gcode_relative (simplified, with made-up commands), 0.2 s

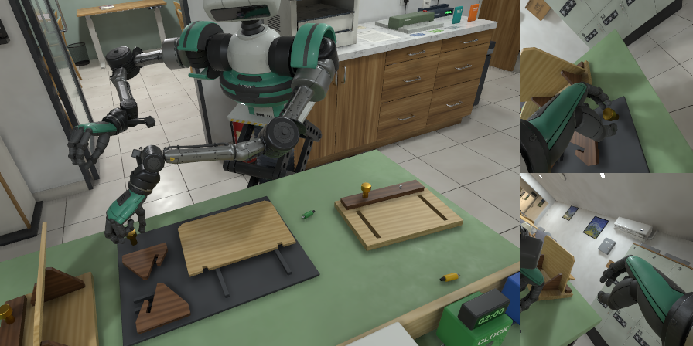R 614 -230 210, 78 7 -62, 62 5 78, 17, tips 15 31 124, 24 62 125, 7 63 125, -10 40 66, -21 39 59. L 652 -85 45, 0 1 -100, -85 53 0, 38, tips 15 -20 124, 24 -73 125, 6 -73 126, -10 -40 66, -22 -39 60. Base. Camera 1088 578 665, -72 -42 -55, -46 88 -8

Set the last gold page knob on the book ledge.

T1 G91 G1 X0.0 Y0.0 Z0.0 A0.0 B0.0 C0.0 S16.4
T2 G91 G1 X0.0 Y0.0 Z0.0 A0.0 B0.0 C0.0 S31.3
T2 M100 (middle) 0.0 -1.3 -0.5
